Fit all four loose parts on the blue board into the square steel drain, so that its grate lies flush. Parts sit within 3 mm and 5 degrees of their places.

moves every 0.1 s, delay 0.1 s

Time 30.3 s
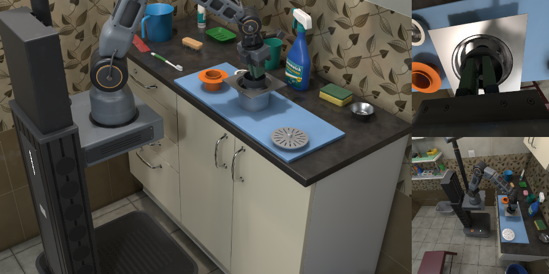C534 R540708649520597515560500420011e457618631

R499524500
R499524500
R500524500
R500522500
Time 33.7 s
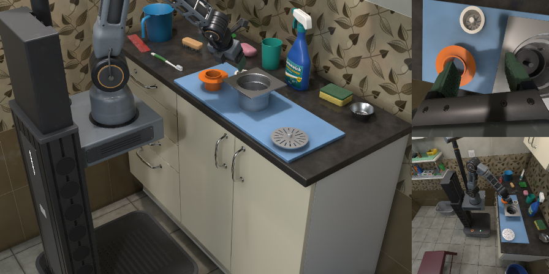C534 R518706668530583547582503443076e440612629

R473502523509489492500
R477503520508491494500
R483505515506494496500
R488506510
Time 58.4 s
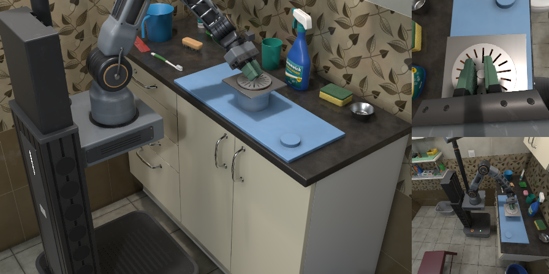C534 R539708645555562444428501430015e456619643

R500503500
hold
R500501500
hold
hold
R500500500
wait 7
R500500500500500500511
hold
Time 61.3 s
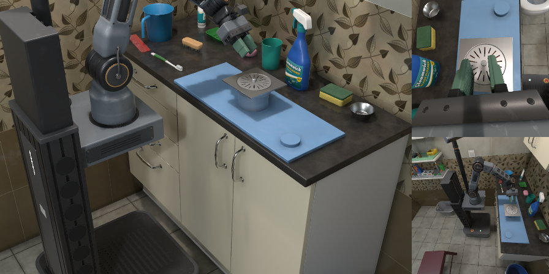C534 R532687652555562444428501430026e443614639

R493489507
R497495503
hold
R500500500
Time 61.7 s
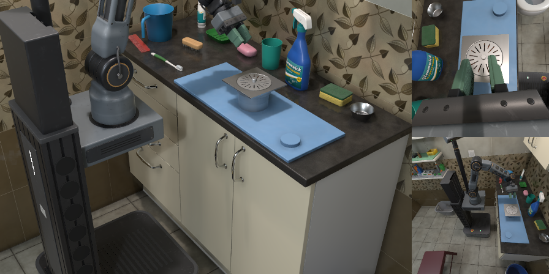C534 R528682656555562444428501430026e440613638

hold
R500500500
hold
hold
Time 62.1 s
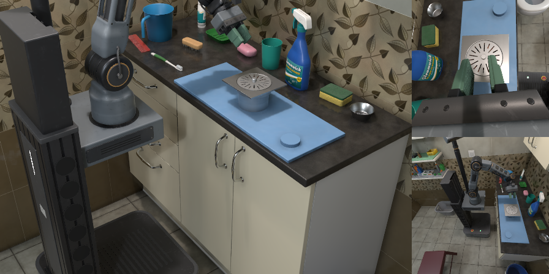C534 R528682656555562444428501430026e440613638

hold
hold
hold
hold
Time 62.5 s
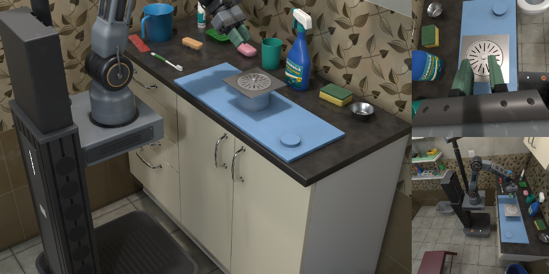C534 R528682656555562444428501430026e440613638

hold
hold
hold
hold
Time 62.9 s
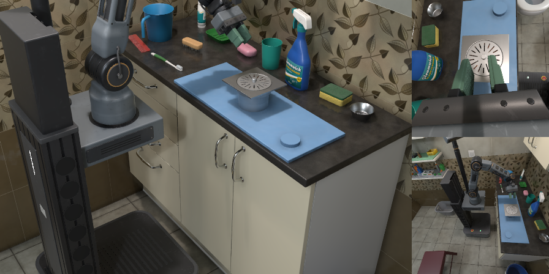C534 R528682656555562444428501430026e440613638

done
